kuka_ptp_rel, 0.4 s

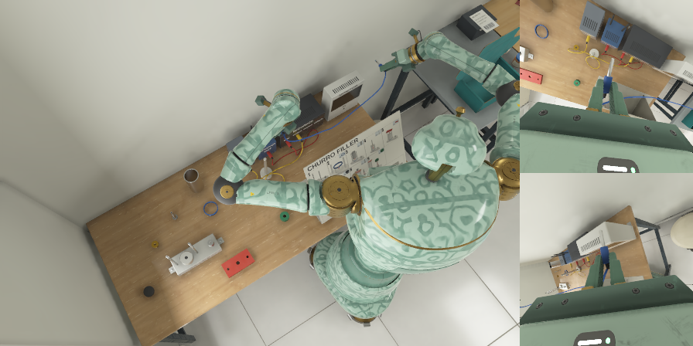R joints 88 29 -85 76 123 -65 46, 586 -48 278, 19 62 -76, 27 -78 -57, 12. L joints 92 85 -58 132 156 -140 139, 314 376 388, 16 6 -98, 60 -80 5, 12. Torso joints 428. Base. Camera -342 442 1624, 38 1 -92, -9 -99 -5

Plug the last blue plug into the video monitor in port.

R: PTP_REL {A1 -4.07, A2 2.49, A3 0.26, A4 4.93, A5 -4.85, A6 5.50, A7 -2.52}
R: GRIP(0.0)
L: PTP_REL {A1 -4.00, A2 1.59, A3 -0.64, A4 0.44, A5 -2.79, A6 6.36, A7 -7.90}
L: GRIP(0.0)
SET_base({forward -0.1, left 0.3, turn_left 0.01})
